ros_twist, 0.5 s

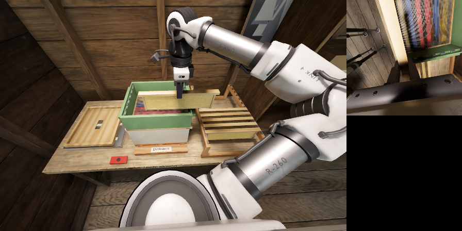R 623 -48 436, 0 0 -100, 100 -1 0, 21. Base. Camera 247 -4 732, 65 -4 -76, -5 -100 0

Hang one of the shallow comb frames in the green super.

twist: {linear: {x: 0.037, y: 0.183, z: -0.020}, angular: {x: 0.00, y: 0.00, z: 0.00}}
gripper: {position: 0.000}
cmd_vel: {linear: {x: 0.000, y: 0.000}, angular: {z: 0.000}}
